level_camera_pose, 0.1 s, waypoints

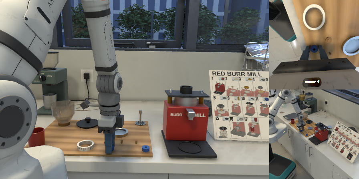R -78 334 616, 0 100 0, 13 0 99, 33. Base. Camera 1158, 0 21 98, 100 -2 0
R480584404500600500513500599033 B500500500

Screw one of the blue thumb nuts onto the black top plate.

R480584404500600501513499599016 B501500500
